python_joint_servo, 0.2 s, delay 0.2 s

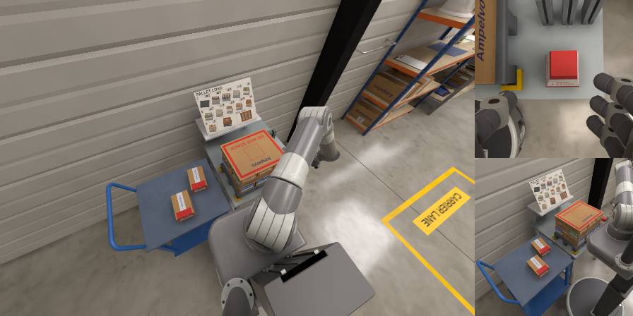R joints 51 74 -26 82 62 55 -46, 371 -542 167, 37 6 -93, -1 -100 -7, 91, tips 0 -58 176, 30 56 178, 0 56 178, -30 56 178. Torso joints 973. Base. Camera 5 126 1131, 51 -24 -82, -42 -91 0
arm.servo_j([0.893, 1.295, -0.460, 1.435, 1.090, 0.953, -0.811])
arm.gripper.move(0.091)
arm.move_thumb(0.000, -0.058, 0.176)
arm.move_index(0.030, 0.056, 0.178)
arm.move_middle(0.000, 0.056, 0.178)
arm.move_ring(-0.030, 0.056, 0.178)
torso.move(0.973)
base.move(0.000, 0.000, 0.000)

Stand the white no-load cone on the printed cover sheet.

arm.servo_j([0.862, 1.354, -0.467, 1.332, 1.091, 0.901, -0.781])
arm.gripper.move(0.092)
arm.move_index(0.030, 0.057, 0.178)
